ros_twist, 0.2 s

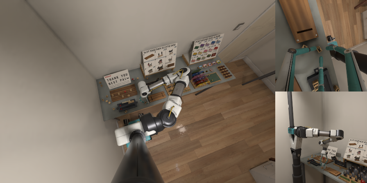R 272 -203 51, -33 -8 -94, -67 72 17, 39, tips 0 -26 200, 23 13 200, -22 13 199. Base. Camera 30 -26 1140, 34 -11 -93, -31 -95 0

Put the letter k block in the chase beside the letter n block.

twist: {linear: {x: -0.018, y: -0.008, z: -0.060}, angular: {x: 0.00, y: 0.01, z: 0.04}}
gripper: {position: 0.039}
thumb: {thumb_x: 0.000, thumb_y: 0.000, thumb_z: 0.000}
index: {index_x: 0.000, index_y: 0.000, index_z: 0.000}
middle: {middle_x: 0.000, middle_y: 0.000, middle_z: 0.000}
cmd_vel: {linear: {x: 0.000, y: 0.000}, angular: {z: 0.00}}
